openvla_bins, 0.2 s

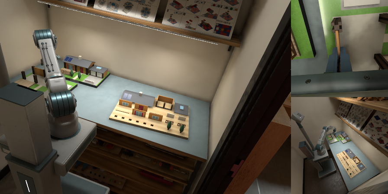R -715 -186 1488, -15 82 55, -27 51 -82, 3. Base. Camera 854, 15 -82 -55

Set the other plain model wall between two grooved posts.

127 131 130 128 128 128 0 128 128 128
